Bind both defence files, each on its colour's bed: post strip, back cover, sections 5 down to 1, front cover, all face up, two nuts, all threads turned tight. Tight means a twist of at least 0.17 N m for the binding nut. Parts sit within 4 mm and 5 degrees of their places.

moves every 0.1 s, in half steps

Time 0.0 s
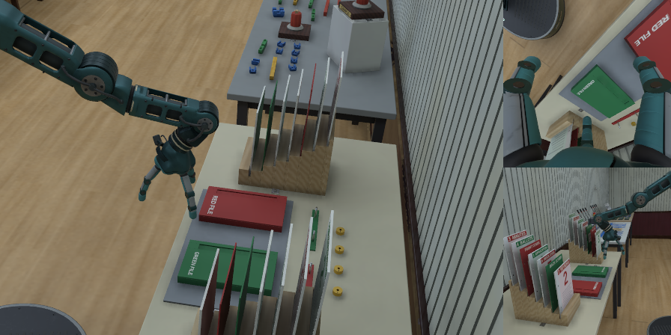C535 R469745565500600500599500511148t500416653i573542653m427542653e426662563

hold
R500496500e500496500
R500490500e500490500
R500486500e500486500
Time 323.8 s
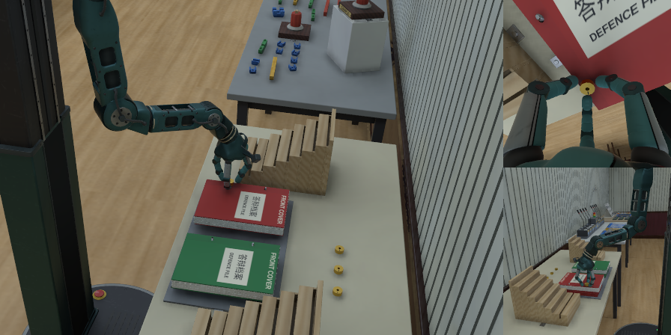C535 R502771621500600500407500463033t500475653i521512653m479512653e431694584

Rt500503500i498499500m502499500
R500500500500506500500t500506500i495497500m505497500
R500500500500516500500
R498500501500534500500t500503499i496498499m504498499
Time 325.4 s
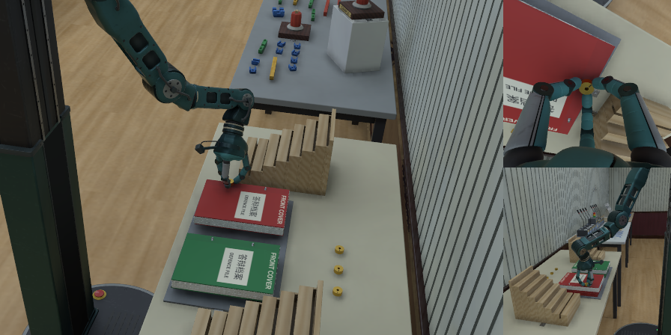C535 R502771621501600500536500593021t500481653i516509652m484509652e458684604

R500500500501614502500m504498498
R500500500501614502500i497499498m504498498
R502500499500614500500i498499499
R501500497500616500500t500503499i497498499m505498498
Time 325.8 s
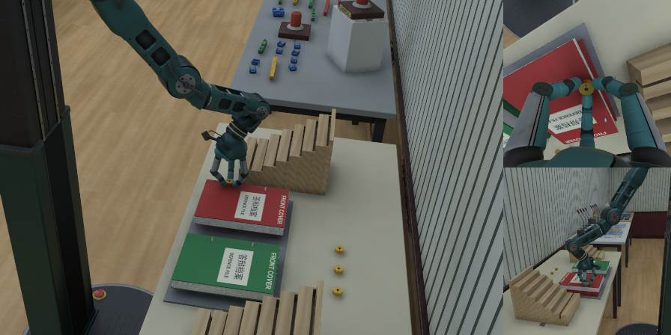C535 R502771621500600499593500537021t500480652i515509652m484509652e468680603

R499500498500616500500t500505498i496498499m506497497
R500500500502614499500i495497498m507496497
R500500500502614499500t500505498i493497497
R498500501503586501500
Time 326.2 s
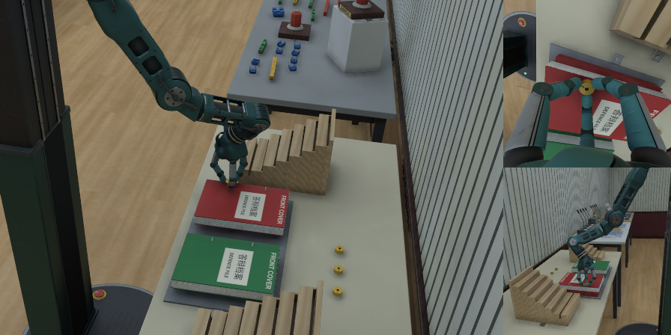C535 R502771621500600500591500458020t500481652i515509652m484509652e463684595

R500498500502542499500i494497497m507496496
R500500500500510500500t500502499i497499499m505498498
hold
Ri496498498m505498498
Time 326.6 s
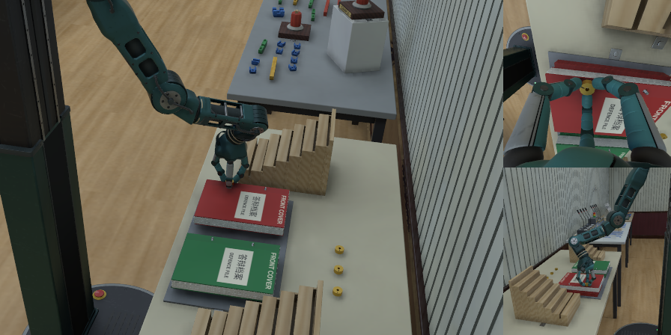C535 R502771621499600500586501449020t500481652i516509652m484509652e461686593

Ri496499498
Rt500501500i498499499m503499499
Rt500501500i500500501m499500500
Rt500499500i501500500
Rt500498500i502501500m498501500
Rt500497500m498501500
Ri502501500
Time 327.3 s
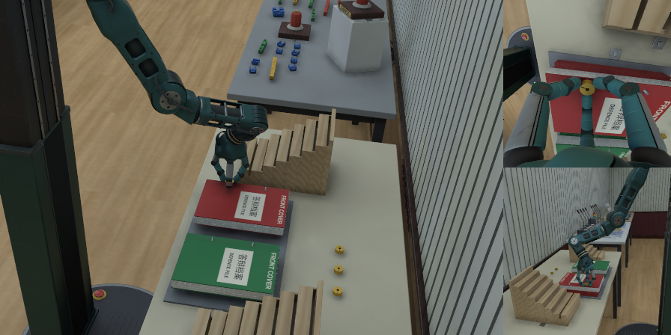C535 R502771621499600500586501449025t500479652i518510652m482511652e461686593

Ri502501500
hold
hold
R502502499500470500500t500503500i497498500m503498500
R502502499500444500500t500505500i496497500m504497500
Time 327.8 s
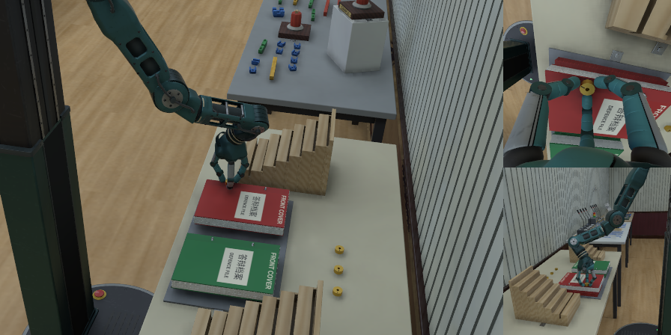C535 R502771621500600500592500462025t500479652i518510653m482510653e462685594

R501500502500454500500
Rt500501499i499499499m501499499
Rt500508496i489494494m512493493
Rt500515492i481489488m521488487
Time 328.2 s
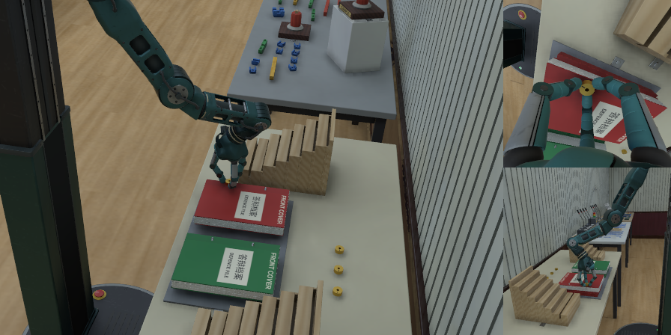C535 R502771621500600500597500475020t500482652i515509652m484509652e465683596

R500500500500504500500t500520490i476486484m526485483
R500498500500518500500t500518491i477487485
R500498500500532500500m524486484
R500498500500542500500t500517491
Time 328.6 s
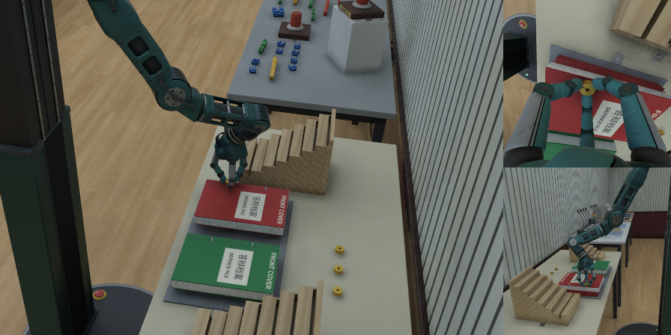C535 R502772621499600500592501460018t500483651i515509651m485509651e463684595

R501498502500544500500t500519489i474486482m526485482
R503498501500544500500t500521488i471484480m528484480
R503498501502544499500t500523486i469483476m530483476
R503498501501544497500m530483477
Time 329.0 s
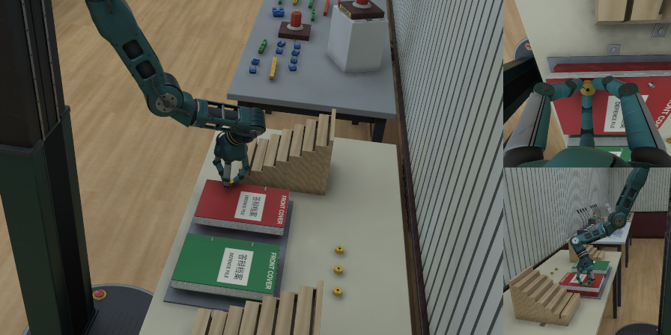C535 R502772621499600500575501434017t500484651i515509651m486508651e459687592

R502498499499544498500t500522487i469483477
R502498499500544500500
R502498499500544500500t500522486i468482476m530483477
R502498499500544500500i469483476
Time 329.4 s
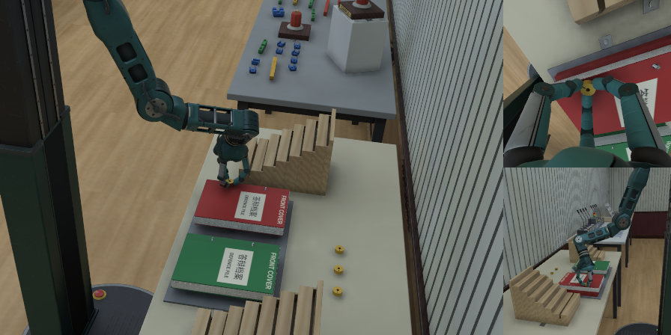C535 R502772621499600500551500414017t500484651i515509651m486508651e453689589

R502498499500544500500i468482476
R502498499500544500500t500523486i468482475m531483476
R502498499499546498500i467482474m532483475
R502498499499546498500
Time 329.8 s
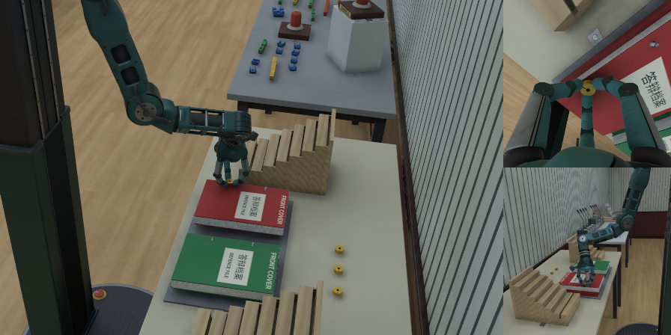C535 R502772622500600500522500402017t500484651i515509651m486508651e447691588

R502498499500542500500
R502498499502526499500
Ri467482475m532483475
Ri467482475m532483475
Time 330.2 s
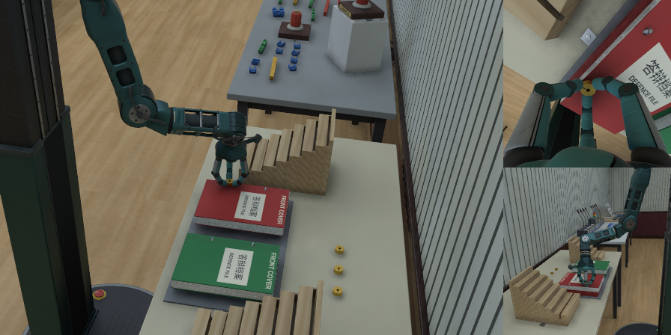C535 R502772622500600500507500400017t500484651i515509651m485508651e444692587

Ri467482475m532483475
Rt500518490i474486482m526487483
Rt500506497i490495495m509495495
Rt500499500i500500501m499500500
Rt500499500i501500500
Rt500498500i502501500m499500500
hold
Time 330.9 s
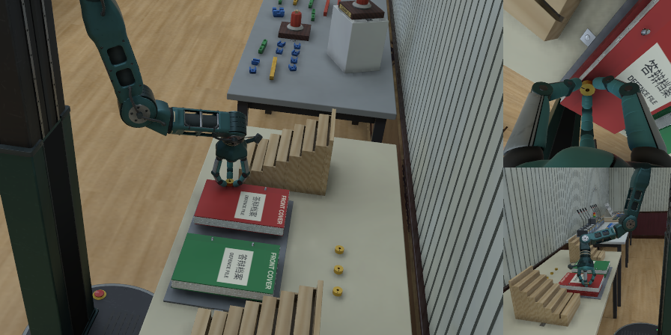C535 R502771621500600500506500400023t500481651i517510652m482510652e444692586

hold
Rt500500499m501500499
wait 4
Rt500501502i497498501m502499501
hold
Rm503498501
Rt500502500i500500499m499501500
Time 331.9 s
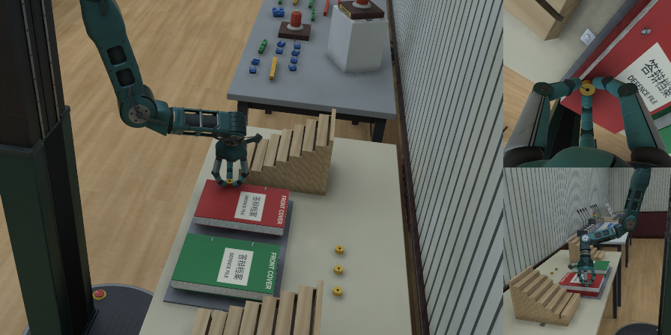C535 R502771621500600500506500400022t500481653i516509653m483510653e444692586

Rt500510495i486492492m513492493
Rt500519490i474485483m524486484
Rt500523487i469482478m530483479
hold
hold
Rt500521488
Ri472484480m528484480
R497498499
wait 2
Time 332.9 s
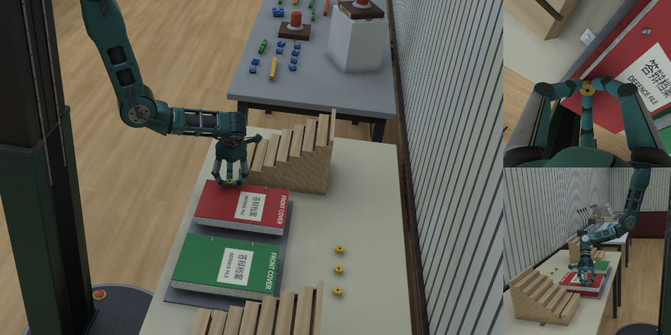C535 R502771621500600500506500400017t500484651i514508652m485509652e443692586

hold
R497498499500512500500
R497498499500524500500
R497498499500528500500
R500498500500530500500
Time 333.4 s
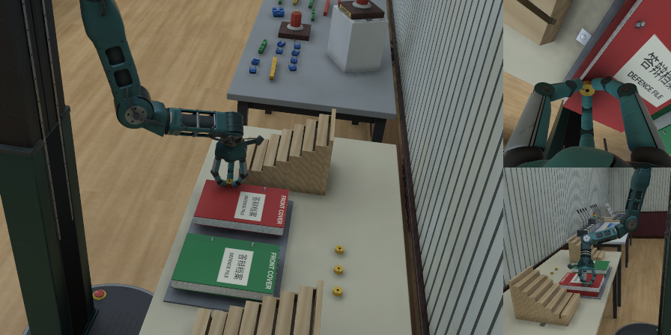C535 R502771621500600500493500400017t500484651i514508652m484509652e441693586

R498498501500530500500
R498498501500530500500
R496498501500530500500
R496498501500532500500t500519489i473485481
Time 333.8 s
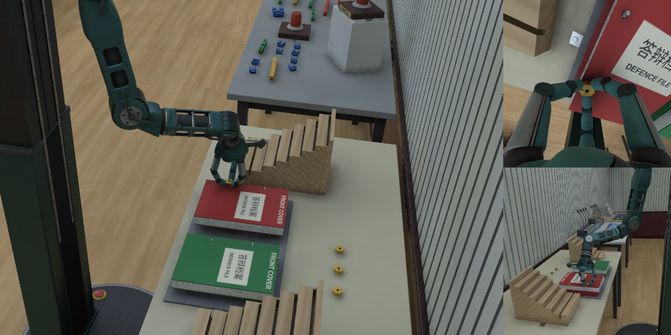C535 R503771621500600500474500404017t500484651i514508652m484509652e438693585

R496498501500532500500
R496498501500530500500
R496498501500520500500i472486481
Ri472486481
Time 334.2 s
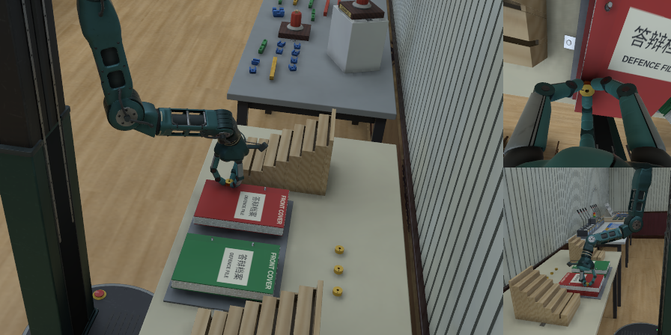C535 R503771621500600500457500410017t500484651i514508652m484509652e435694585

Ri472486481m530483479
Ri472486481
Rt500515492i478489486m523487485
Rt500505497i492496496m508495496
Rt500499500i501500500m499500500
Rt500499500
Rt500498500i501501500m499501500
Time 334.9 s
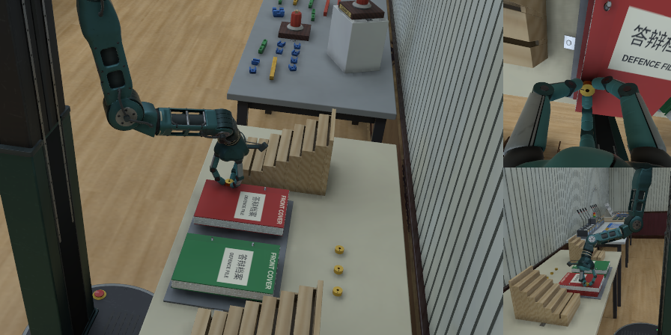C535 R502771621500600500456500410021t500483651i516509652m482510652e435694585

Rt500498500i501500500m499501500
Rt500494500i505503499m495503500
Rt500493501i506504499m496502500
Ri507504499
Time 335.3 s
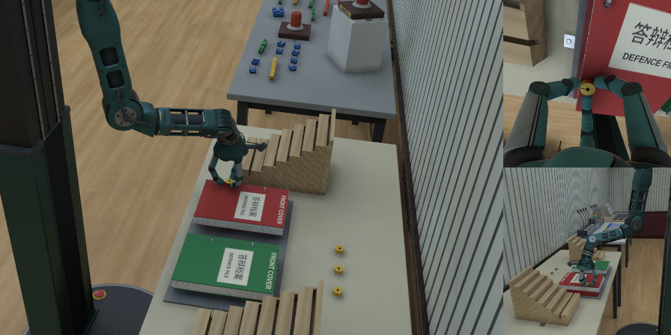C535 R502771621500600500455500410030t500477651i520512652m479512652e435694585

Ri503502500
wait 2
Rt500499500
Rm499500500
R502500499
hold
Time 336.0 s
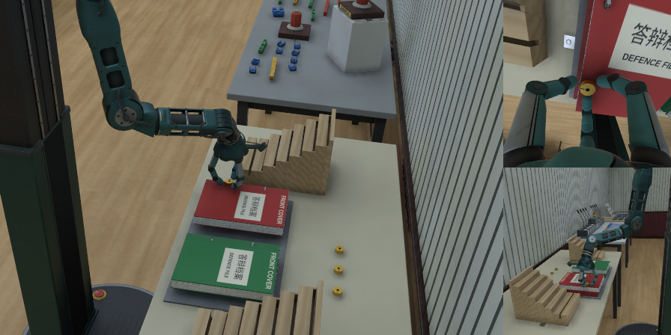C535 R502771621500600500455500411036t500474652i523513652m477513652e435694585

hold
hold
R500476500i500500501
R500450500500498500500
R502432495494480496500t500499500
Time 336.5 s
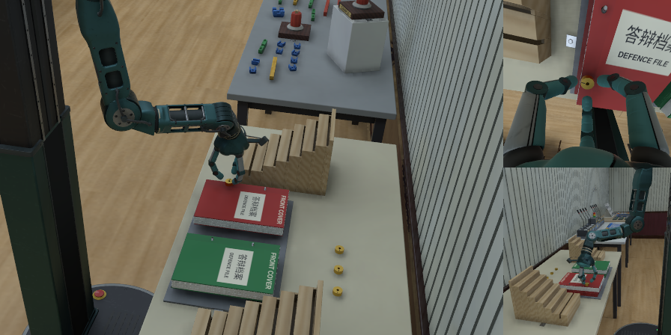C535 R502765621500600500457500410036t500474652i523514653m477513652e434694584

R505428490488458490500
R507446485482438486500
R510470481479428484500
R512488481478424483500
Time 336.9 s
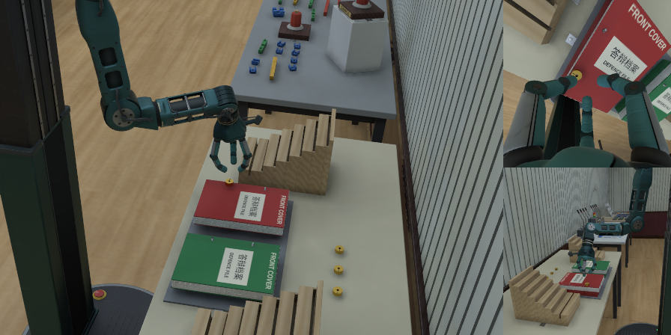C535 R504755617514598489501489401037t500473652i523513653m477513652e434694584

R514496480479424484500
R513502478479424484500
R515506477479422484500
R512510476482422486500
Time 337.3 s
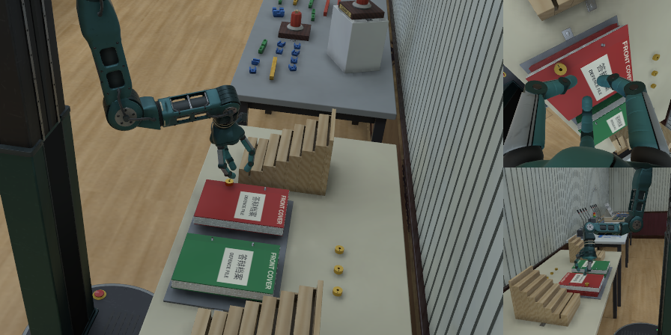C535 R508755613532594488551472419037t500473652i523513653m477513652e435694585

R514510475482424486500
R514512475482424486500
R514512475482422487500
R514512475483422489500
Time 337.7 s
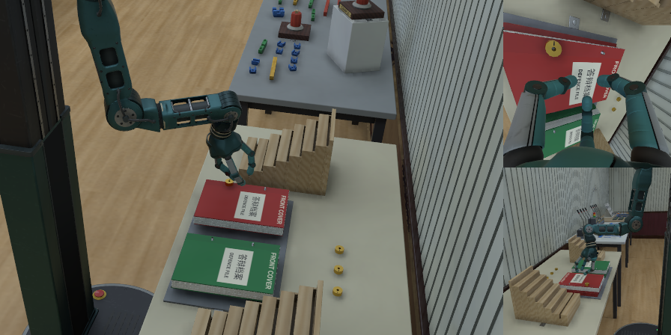C535 R511758608545589499582458461037t500473652i523513653m477513652e436694584

R517510477483422489500
R517510477481422490500
R516508475481424490500
R516508475481424490500
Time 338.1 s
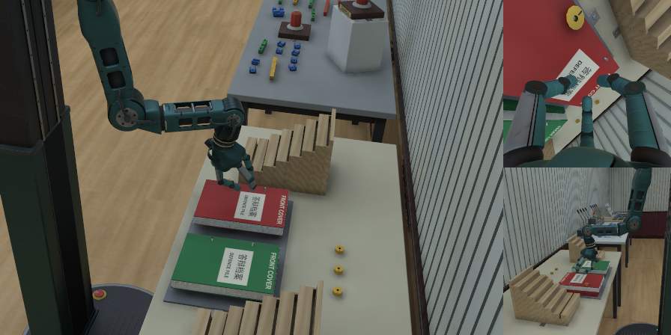C535 R514760603548587514585450516037t500473652i523513653m477513652e437694584

R516508475481422490500
R516506475482422492500
R516506475482422492500
R516504475480422493500
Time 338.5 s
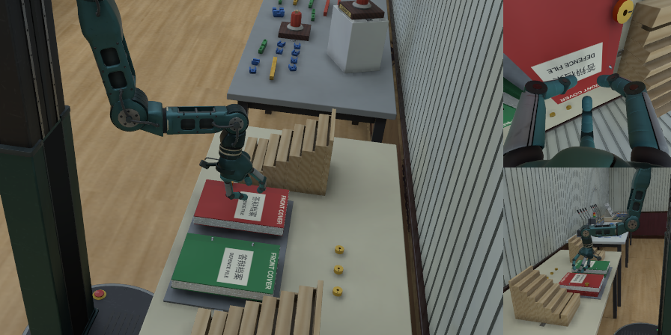C535 R518761597541586529558451564037t500473652i523513653m477513652e439693583

R516504475481422494500
R516502475479422495500
R516502475479422495500
R516502475479422495500
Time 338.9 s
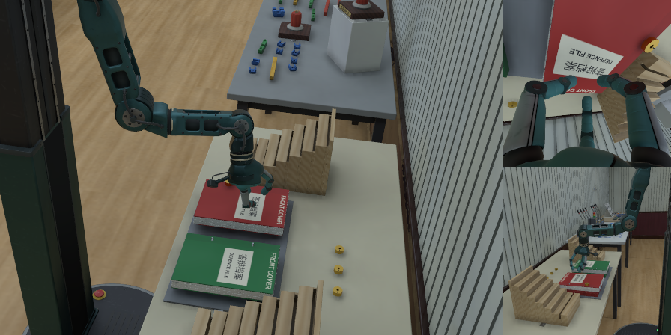C535 R521762592525590535511461591037t500473652i523513653m477513652e443693583

R516502475479422495500
R516502475477422496500
R515502477476422494500
R517502477476422494500
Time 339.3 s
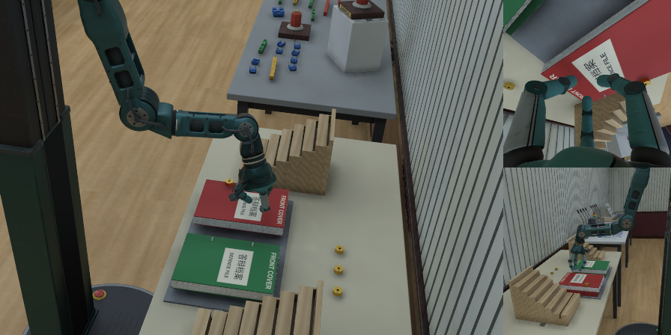C535 R524762587509595530457476587037t500473652i523513653m477513652e446692582

R514502475475424497500
R515502477475424497500
R516504479474424495500
R516504479474428495500
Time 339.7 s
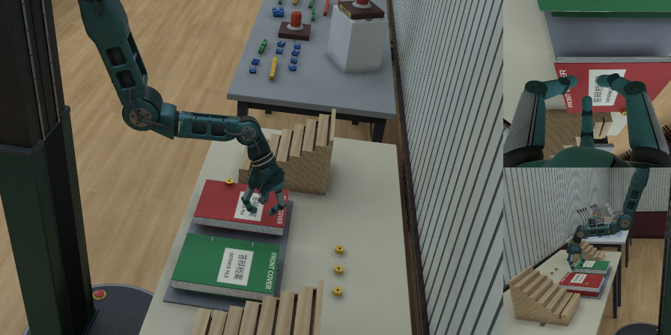C535 R527763582499599514417492554037t500473652i523513653m477513652e448691582

R512504481474436495500
R510504486479450495500
R507504491484462498500
R505502496491480499500
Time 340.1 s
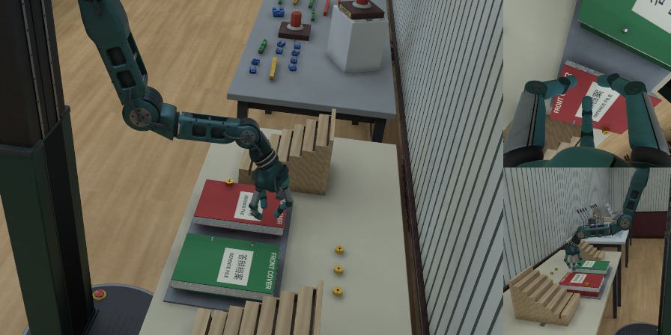C535 R529764579499600500403499524037t500473652i523513653m477513652e448691582

R501500497497494499500
hold
hold
hold
R500500500
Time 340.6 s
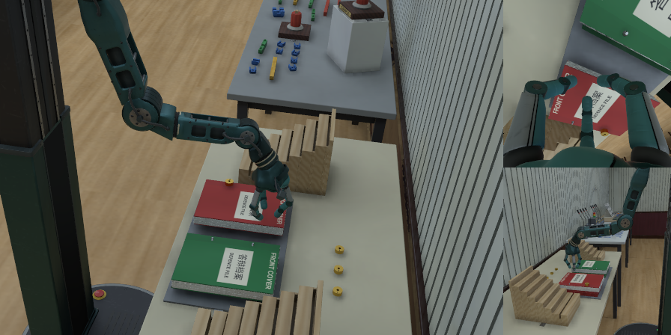C535 R529764578500600500403500523037t500473652i523513653m477513652e448691582

B503500500
B513500500
B528500500
B542500501
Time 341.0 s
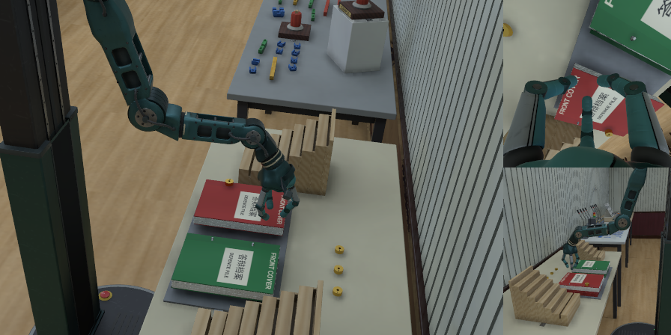C535 R535763577500600500403500524037t500473652i523513653m477513652e453691581

B553500501
B560500501
B563500501
B561500501
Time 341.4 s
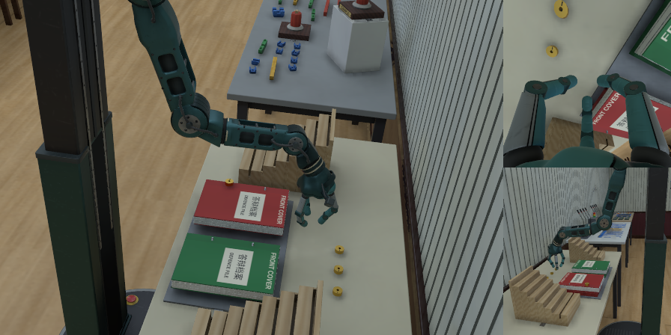C535 R562764574499600500403499523037t500473652i523513653m477513652e477691577

B554500500
B545500500
B534500500
B520500500
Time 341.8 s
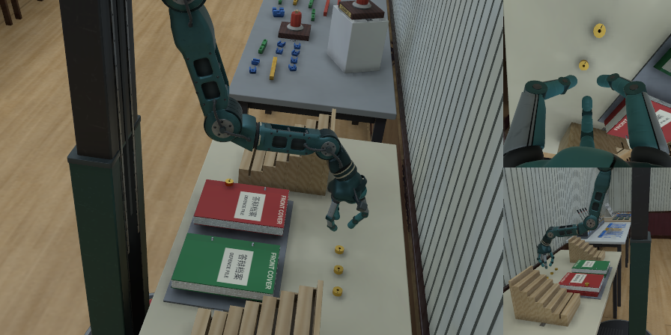C535 R580764571499600500403499523037t500473652i523513653m477513652e497691574

hold
hold
hold
hold
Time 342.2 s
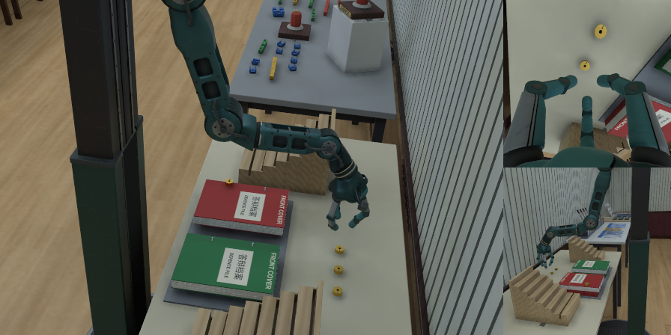C535 R579764571500600500403500523037t500473652i523513653m477513652e498691574

hold
hold
R507522495
R506542493
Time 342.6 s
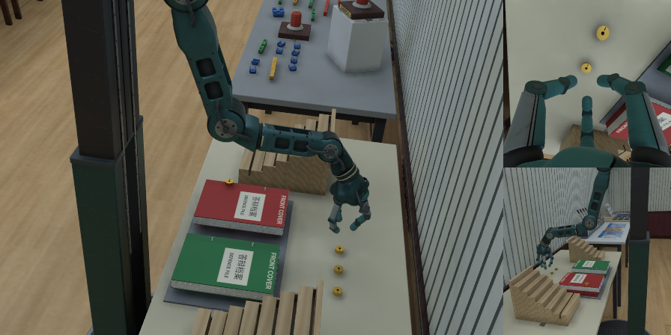C535 R580767571499600500403499523037t500473652i523513653m477513652e499691574

R502562495
R502572499
R502570499
R502558499
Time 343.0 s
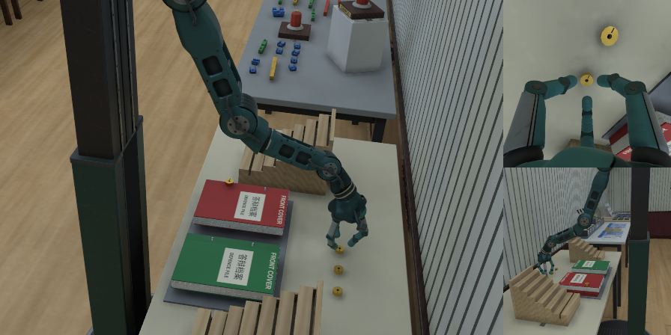C535 R581781570499600500403499523037t500473652i523513653m477513652e507689574

R500542500
R498528501
R498516501
R498508501
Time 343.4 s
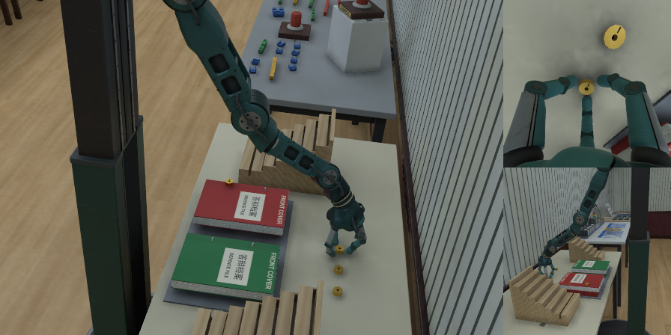C535 R580786570499600500403499523037t500473652i523513653m477513652e513686574

hold
hold
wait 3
R500500500t500502501i497498500m502499500
R503502501t500507501i492495500m507496500
